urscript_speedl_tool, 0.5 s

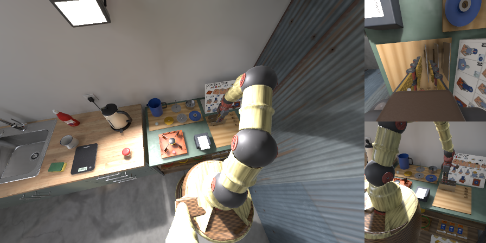R 319 921 554, -1 100 0, -17 0 98, 20. Base. Camera 1899, 0 87 50, 100 0 0

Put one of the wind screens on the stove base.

speedl(in_tool([-0.045, 0.005, 0.022, 0.01, 0.01, -0.06]), a=5)
rq_move(216)
set_base([0.000, 0.000, 0.000])
